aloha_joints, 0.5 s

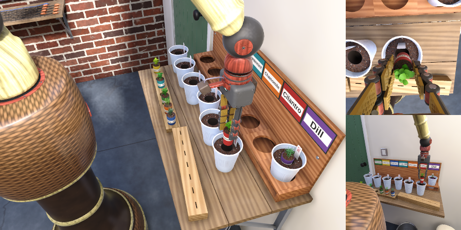R joints 39 30 32 80 0 38 -23, 519 -389 187, 0 0 -100, -28 -96 0, 32. Torso joints 419. Base. Camera 169 -741 722, 32 64 -70, 86 -50 -6
[0.675, 0.520, 0.556, 1.389, 0.005, 0.671, -0.399, 0.24, 0.419, 0.000, 0.000, 0.000]

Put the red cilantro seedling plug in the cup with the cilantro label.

[0.674, 0.595, 0.581, 1.355, 0.005, 0.605, -0.398, 0.23, 0.419, 0.000, 0.000, 0.000]
